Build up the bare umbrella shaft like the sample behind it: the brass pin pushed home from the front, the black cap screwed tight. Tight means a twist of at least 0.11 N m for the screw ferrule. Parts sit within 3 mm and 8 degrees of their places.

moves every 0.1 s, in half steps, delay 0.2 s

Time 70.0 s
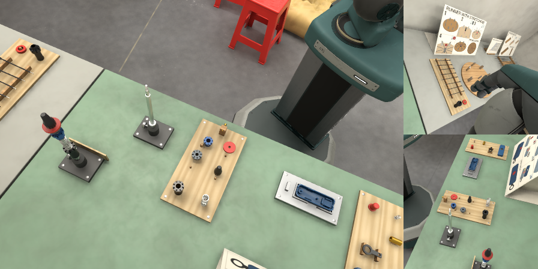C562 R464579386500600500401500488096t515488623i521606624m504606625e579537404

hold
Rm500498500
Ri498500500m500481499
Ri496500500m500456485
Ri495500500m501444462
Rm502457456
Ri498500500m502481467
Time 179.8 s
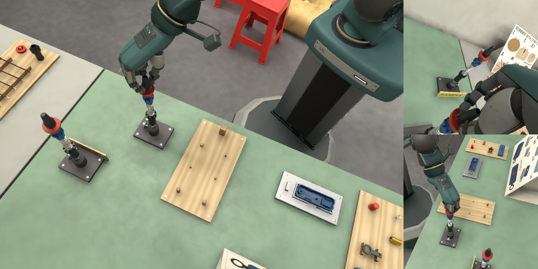C562 R480625343500600500408500460003t509533625i521560625m507544570e580539391

Rt507513496i499489497
Rt503498500i499503500
Rt502496500i499505500
Rt500496500
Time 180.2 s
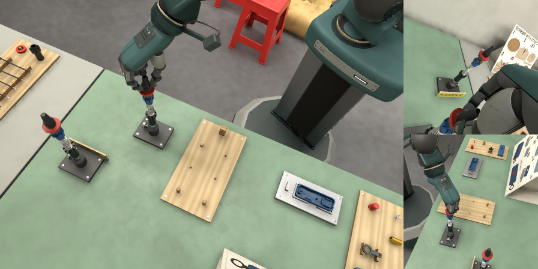C562 R480625343500600500408500460005t515532625i516561625m507544570e580539391

Rt495498500i505502500
Rt489501500i511499500
Rt486505500i514495500
Rt489507500i509494500
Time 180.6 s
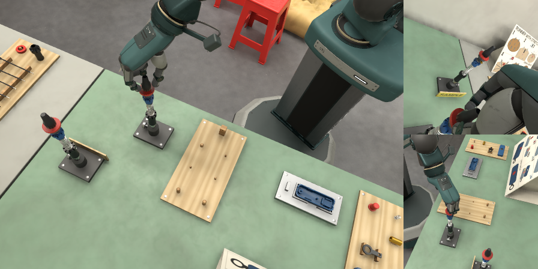C562 R480625343500600500408500460011t516529625i516566625m507544570e580539392

Rt497509499i502492499
Rt506511499i496489498
Rt509512498i494488497
Rt510508499i495492498
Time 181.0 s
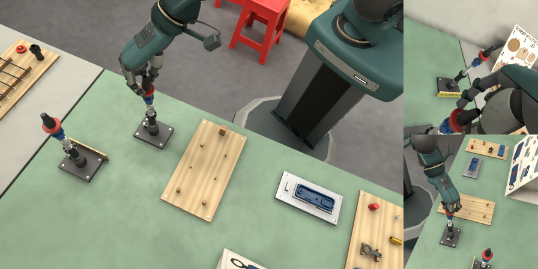C562 R480625343500600500408500460002t502535625i529560625m507544570e580539392

Rt510507499
Rt511507498i496493497
Rt511508497i496493496
Rt511509497i495492496
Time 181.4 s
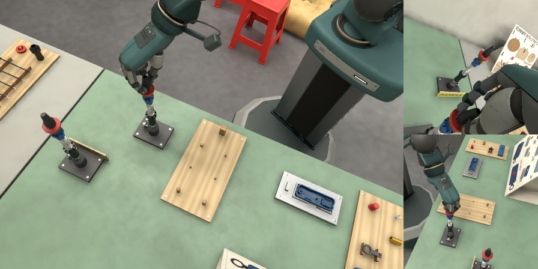C562 R480625343500600500408500460000t505536625i525557625m507544570e580539392

Rt511510496i495491496
Rt510511496i496490496
Rt509512496i497490496
Ri499489497
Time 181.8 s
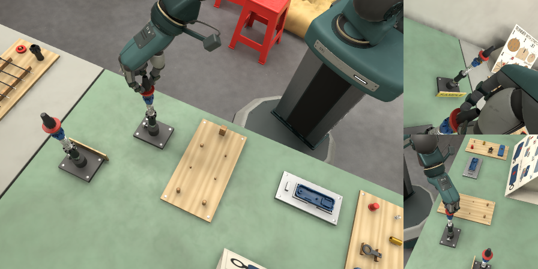C562 R480625343500600500408500460004t511533625i520560625m507544570e580539392

Rt503500500i498501500
Rt502496500i499504500
Ri500505500
Rt497497500i503503500
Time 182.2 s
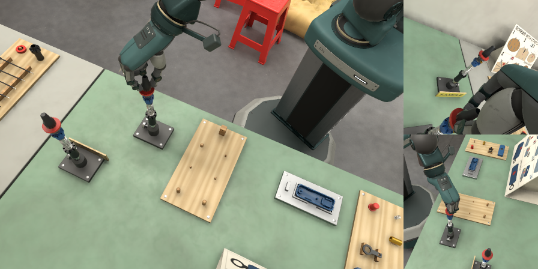C562 R480625343500600500408500460006t516532625i515562625m507544570e580539392

Rt491500500i509500500
Rt486504500i512496500
Rt487506500i511494500
Rt494508499i505493499
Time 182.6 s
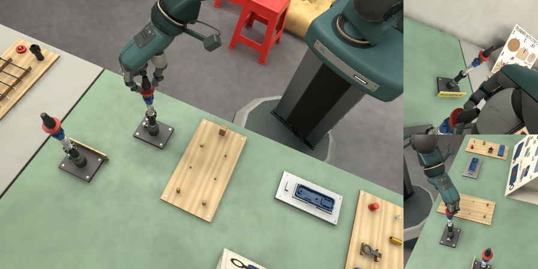C562 R480625343500600500408500460012t514528625i519566625m507544570e580539392

Rt503510499i498490498
Rt509512498i495488497
Rt511508500i495491498
Rt510507499
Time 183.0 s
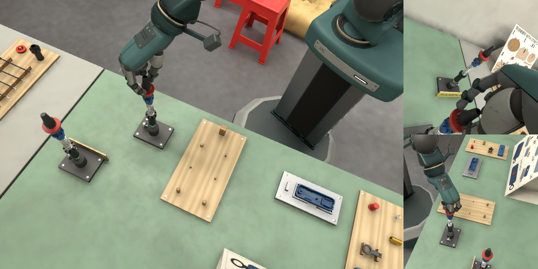C562 R480625343500600500408500460000t503536624i528558625m507544570e580539392

Ri496493497
R500502500t510508498i495493497
Rt510509497i495493496
Rt511510496i495492496
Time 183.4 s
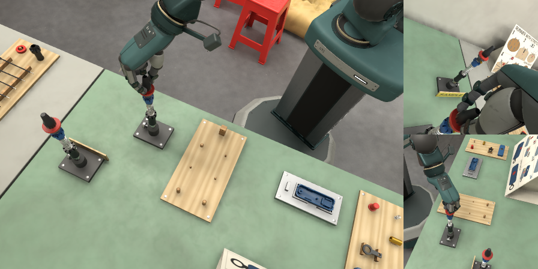C562 R480625343500600500408500460000t506535625i525557625m507544570e580539392

Rt510511496i495491496
Rt510512496
hold
Rt504500500i498501500
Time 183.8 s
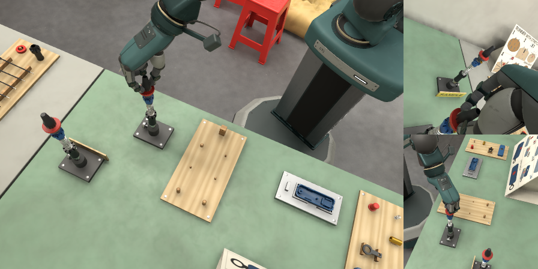C562 R480625343500600500408500460004t511533625i519561625m507544570e580539392

Rt503497499i499503500
Rt502495499i499505500
Rt499496500i500503500
Rt493498500i506501500
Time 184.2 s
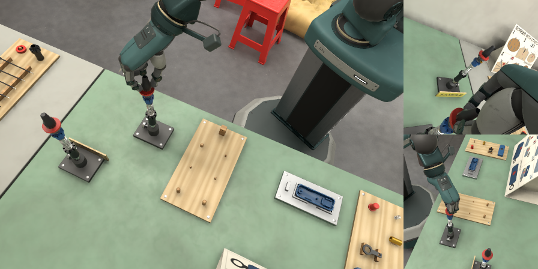C562 R480625343500600500408500460008t516531625i516563625m507544570e580539392

Rt487503500i511497500
Rt486506500i513494500
Rt491507500i508493500
Rt500509500i501492499
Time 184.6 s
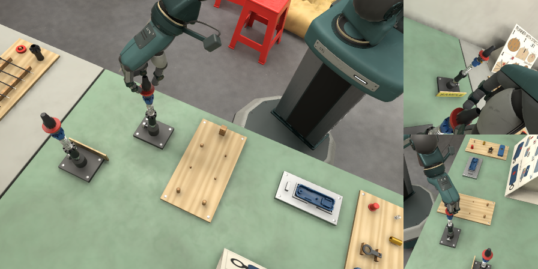C562 R480625343500600500408500460012t511528624i521565625m507544570e580539392

Rt507512499i496489497
Rt509512498i494488496
Rt510508499i496493498
Ri496493498
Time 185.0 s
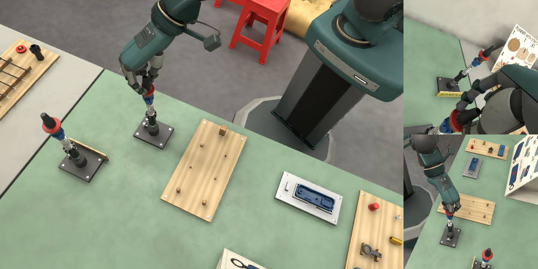C562 R480625343500600500408500460000t504536625i527556625m507544570e580539392

Rt510507498i495493497
Rt511508497i495493496
Rt511509497i494492496
Rt511510496i495491496
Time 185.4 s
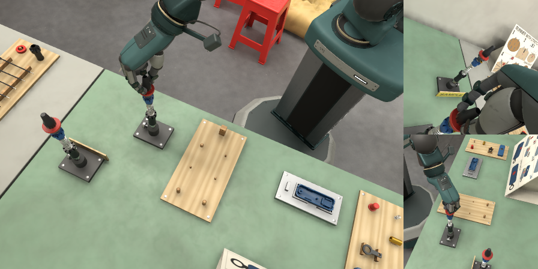C562 R480625343500600500408500460000t506535625i525558625m507544570e580539392

Rt510511496i496490496
Ri498489497
Rt507513496
Rt503499500i498502500
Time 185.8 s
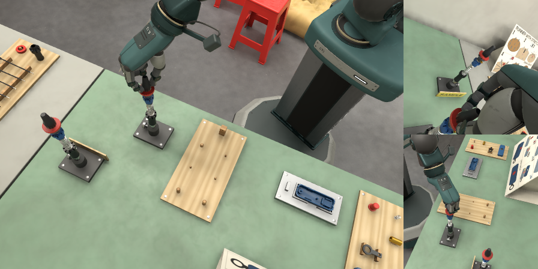C562 R480625343500600500408500460005t513532625i518561625m507544570e580539391

Rt502496500i498505500
Rt501496500
Rt496497500i504503500
Rt490500500i510499500
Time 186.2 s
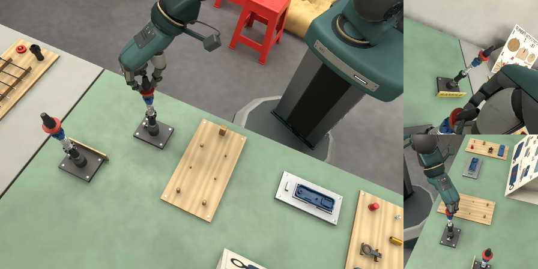C562 R480625343500600500408500460008t517531625i515564625m507544570e580539392

Rt485504500i513495500
Rt488507500i510493500
Rt496509500i504492499
Rt505511499i498490498
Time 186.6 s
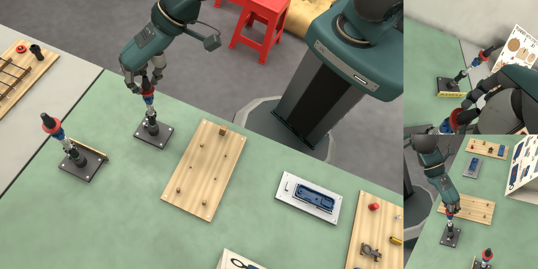C562 R480625343500600500408500460010t508529625i524565626m507544570e580539392

Rt509512498i494488496
Rt510508499i495492498
Ri496493497
Rt510507498i496493497
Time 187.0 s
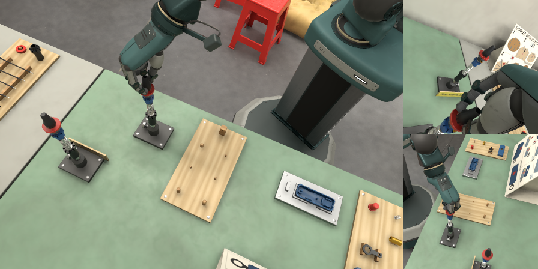C562 R480625343500600500408500460000t504537625i527556625m507544570e580539392

Rt510508497i495493496
Rt511509497
Rt511510496i495492496
Rt510511496i495491496
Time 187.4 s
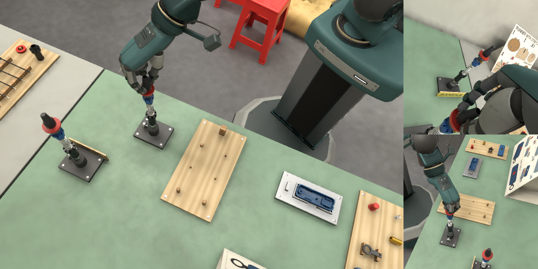C562 R480625343500600500408500460001t507535625i524558625m507544570e580539392

Rt510512496i496490497
hold
Rt503500500i498501500
Rt502497500i499503500
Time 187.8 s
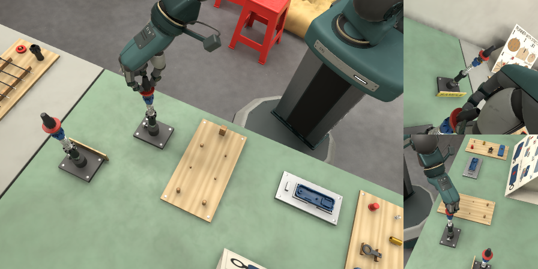C562 R480625343500600500408500460005t514532625i517561625m507544570e580539391

Rt501495500i499504500
Rt498497500i502503500
Rt491499500i507501500
Rt487503500i512497500
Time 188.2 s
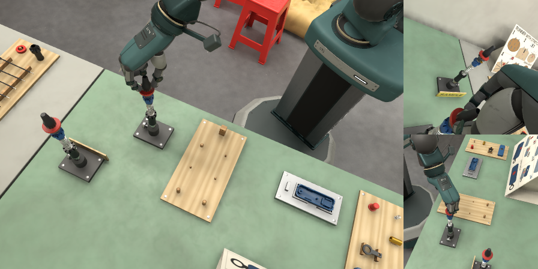C562 R480625343500600500408500460009t517530625i515564625m507544570e580539392

Rt486506500i512494500
Rt493507499i507493499
Rt502510499i500491498
Rt508512498i495489497
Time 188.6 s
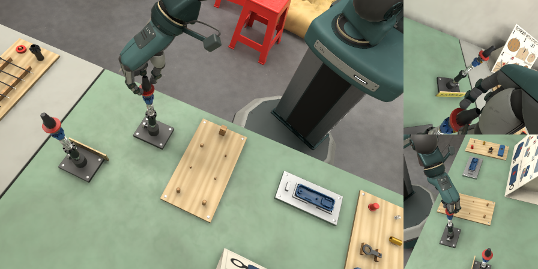C562 R480625343500600500408500460008t505530625i526563626m507544570e580539392

Rt509512498i494489497
Rt510507499i496493498
Rt510507499i496493498
Rt511508498i496493497
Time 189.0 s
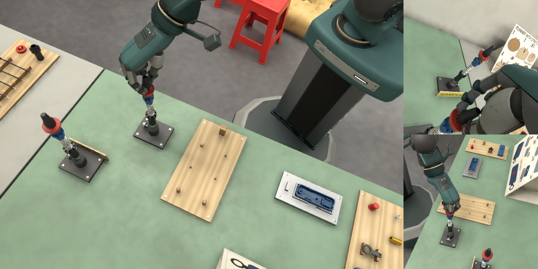C562 R480625343500600500408500460000t504537624i526556625m507544570e580539392

Rt511509497i495493496
Rt511510497i495492496
Rt511510496i495491496
Rt510511496i496490496
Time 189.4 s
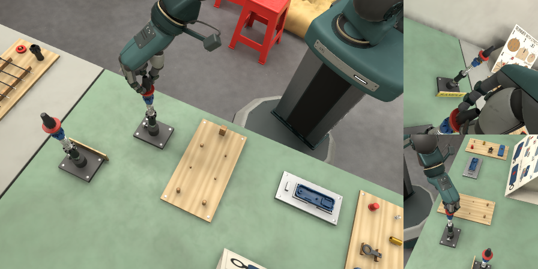C562 R480625343500600500408500460002t508534625i523559625m507544570e580539392

Rt509512496
Ri499489497
Rt503498500i499502500
Rt502495500i499505500
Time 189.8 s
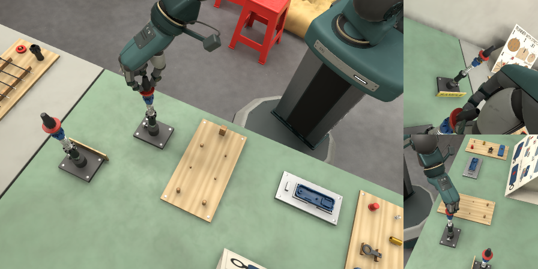C562 R480625343500600500408500460005t515532625i517561625m507544570e580539391

Rt500495500
Rt494498500i505502500
Rt488502500i511498500
Rt485506500i513495500
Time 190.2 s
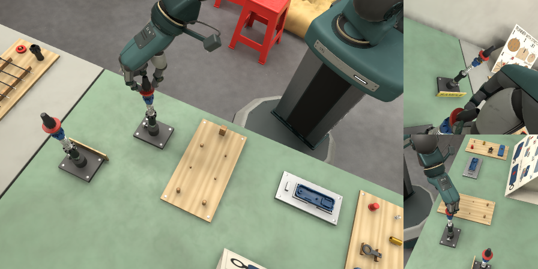C562 R480625343500600500408500460011t517529625i515565625m507544570e580539392

Rt489507500i509494500
Rt498509499i502492499
Rt506511499i496489498
Rt509512498i494488497
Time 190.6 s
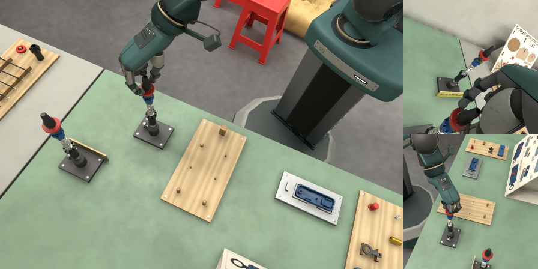C562 R480625343500600500408500460006t503532625i528562625m507544570e580539392

Rt510507499i496492498
hold
Rt510507499i497493497
hold
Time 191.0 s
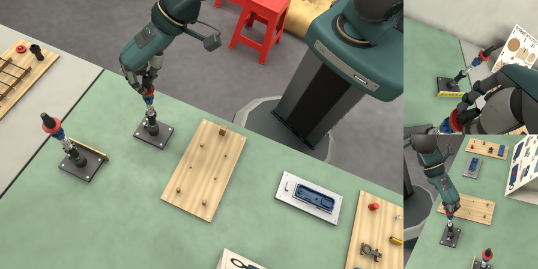C562 R480625343500600500408500460000t504537625i526557625m507544570e580539392

Rt509508498i496493497
hold
hold
Rt508509498
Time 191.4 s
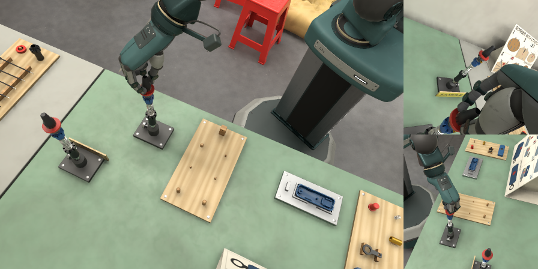C562 R480625343500600500408500460001t506535625i525558625m507544570e580539392

hold
Rt505510497
Rt501504499i500498499
Rt498497500i502504500
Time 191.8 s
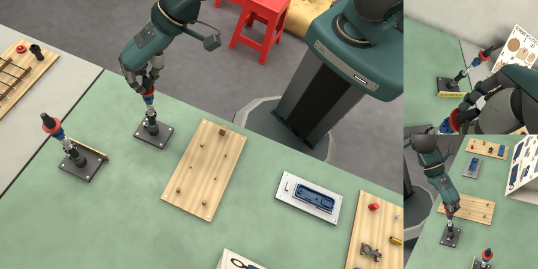C562 R480625343500600500408500460002t508534625i523559625m507544570e580539392

R500500500t498496500i502505500
Rt502495500i499505500
Rt506496500i495505500
Rt509497500i491503500
Rt501500500i499500500
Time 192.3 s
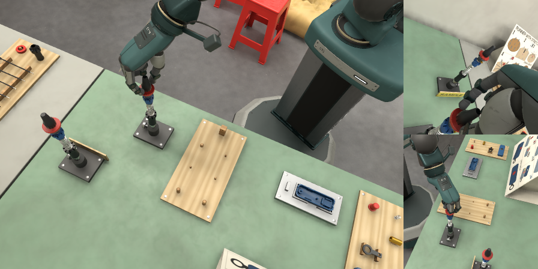C562 R480625343500600500408500460008t506531624i525563625m507544570e580539391

Rt499500500i499500500m500500501
Rt502499500i497500500m499499504
hold
Rt504507500i496497500
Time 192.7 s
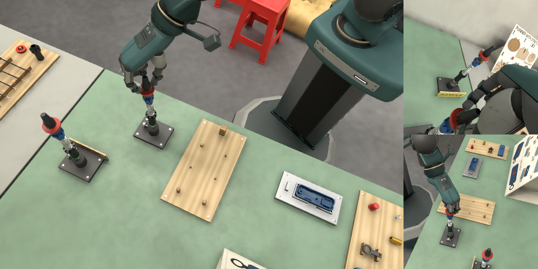C562 R480625343500600500408500460011t511529625i520566625m507544570e580539391

Rt502506500i499496500
Rt501506500i500495500
Rt501500500i500494500
Rt501504499i500496499
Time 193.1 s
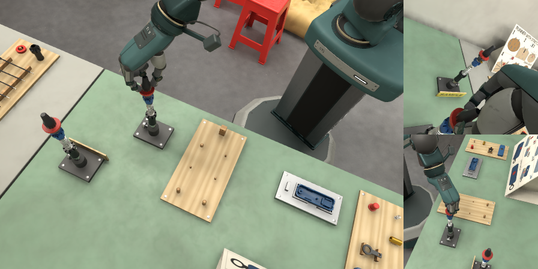C562 R480625343500600500408500460007t515532625i515564626m506543574e580539391

Rt501509497i501493497m500500499
Rt501514496i501490496m500500497
Ri502490497
Rm500500497
Rm500500497
Rt501511497m500500497
hold
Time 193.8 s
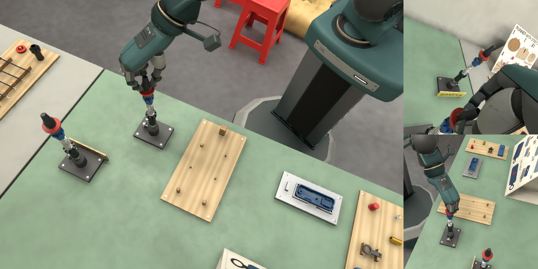C562 R480625343500600500408500460005t515533625i516562625m506543571e580539391

Rm500500497
hold
hold
Rm500500497
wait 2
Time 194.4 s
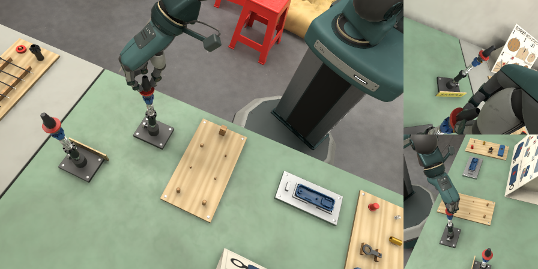C562 R480625343500600500408500460005t515533625i516562625m506544566e580539392

Rt502512496m500501498
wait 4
Rt501509497i501491497m500500501
Rt500499500i500501500m500500502
Rt500495500i501505500m500500503
Rt496497500i504504500
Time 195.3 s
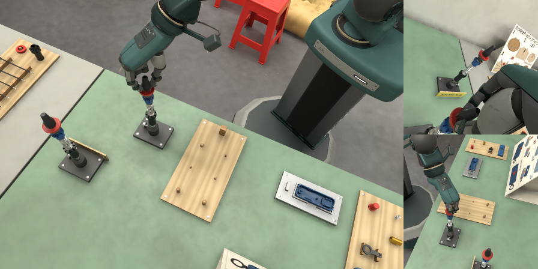C562 R480625343500600500408500460006t515533624i516562625m506545563e580539392

Rt491500500i509501500m500500502
Rt487505500i511496500m500500502
Rt488507500i510494500
Rt495508500i504492500m500500502
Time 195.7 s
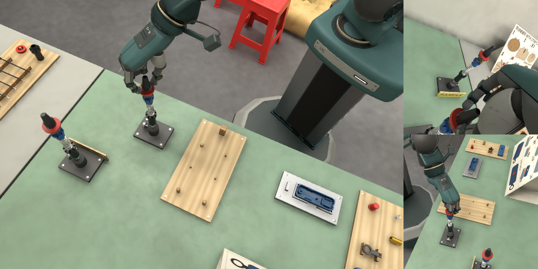C562 R480625343500600500408500460010t509530625i522566626m506545566e580539391

Rt504510499i498490498
Rt510512499i494488497
Rt512508499
Ri496493498m500500501
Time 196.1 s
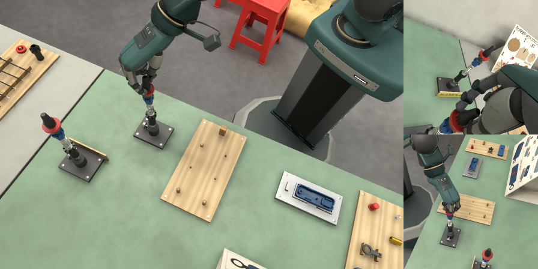C562 R480625343500600500408500460000t502538625i527556625m506545568e580539391

Ri496494497
Rt511508498i496493497
Rt511508497i495493496
Rt512509497i495492497
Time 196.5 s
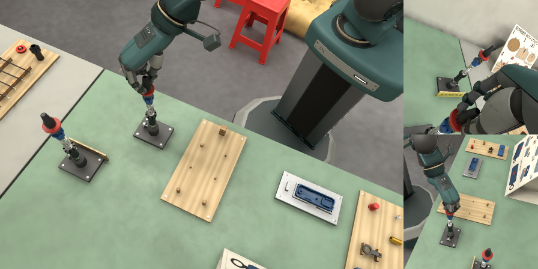C562 R480625343500600500408500460000t505536625i525558625m506545569e580539392

Rt511510496i494491496
Rt510511496
Rt509513496
Rt504500500i498501500
